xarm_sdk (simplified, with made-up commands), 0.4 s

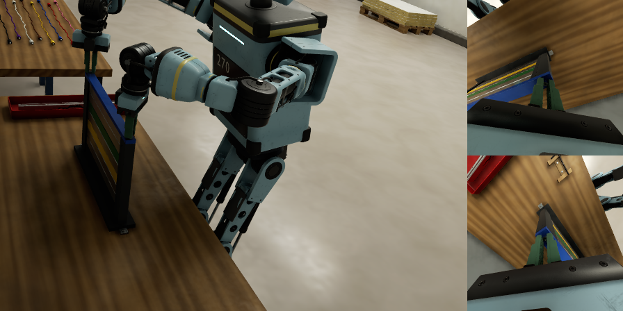R 499 -213 323, -1 0 -100, -92 40 1, 9. L 498 221 322, 1 0 -100, 59 80 0, 9. Base. Camera 889 1297 946, -49 -72 -49, -87 46 20
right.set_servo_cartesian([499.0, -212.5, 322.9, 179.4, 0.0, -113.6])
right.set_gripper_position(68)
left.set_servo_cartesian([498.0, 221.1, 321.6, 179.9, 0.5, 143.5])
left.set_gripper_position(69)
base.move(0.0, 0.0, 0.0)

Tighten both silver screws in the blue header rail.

right.set_servo_cartesian([500.2, -211.8, 322.9, 179.4, 0.0, -119.1])
right.set_gripper_position(46)
left.set_servo_cartesian([498.0, 221.0, 321.6, 179.9, 0.5, 137.9])
left.set_gripper_position(48)
base.move(0.1, 0.0, 0.0)
